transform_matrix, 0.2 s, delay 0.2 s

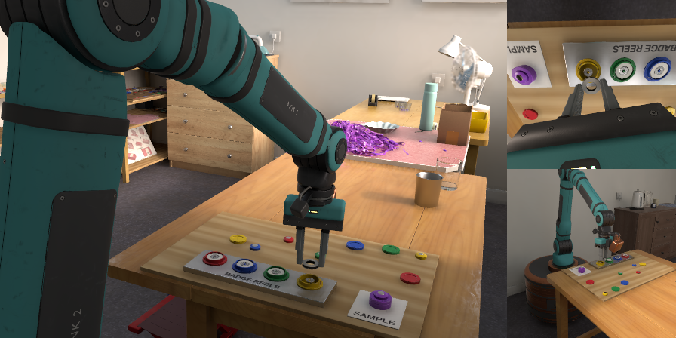R 642 -216 67, 0 1 -100, 0 100 1, 32. Camera -244 -292 508, 94 21 -29, 22 -97 3
matrix: -1.000 0.000 0.005 0.642 0.000 1.000 0.005 -0.216 -0.005 0.005 -1.000 0.067; gripper: 0.032

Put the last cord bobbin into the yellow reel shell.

matrix: -1.000 0.001 0.000 0.625 0.001 1.000 0.004 -0.218 0.000 0.004 -1.000 0.067; gripper: 0.026
